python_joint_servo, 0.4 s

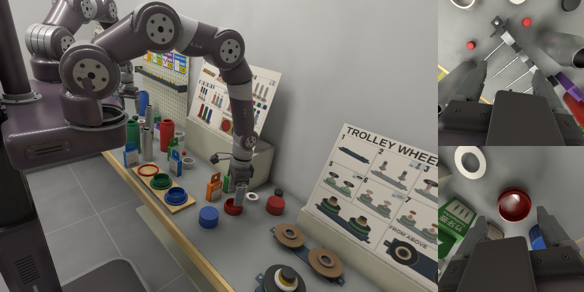R joints 18 56 34 74 1 17 14, 442 -308 68, -1 1 -100, -54 -84 0, 82. L joints 39 48 29 82 2 16 -2, 404 464 134, 9 6 -99, 62 -78 1, 76. Torso joints 860. Base. Camera -87 -737 598, 62 63 -46, 75 -66 10
right.servo_j([0.308, 0.969, 0.585, 1.299, 0.018, 0.295, 0.247])
right.gripper.move(0.082)
left.servo_j([0.682, 0.832, 0.497, 1.428, 0.032, 0.271, -0.041])
left.gripper.move(0.076)
torso.move(0.860)
base.move(0.000, 0.000, 0.000)

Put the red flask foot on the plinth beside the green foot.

right.servo_j([0.308, 0.969, 0.584, 1.298, 0.017, 0.296, 0.248])
left.servo_j([0.836, 1.120, 0.340, 1.091, 0.014, 0.488, -0.019])
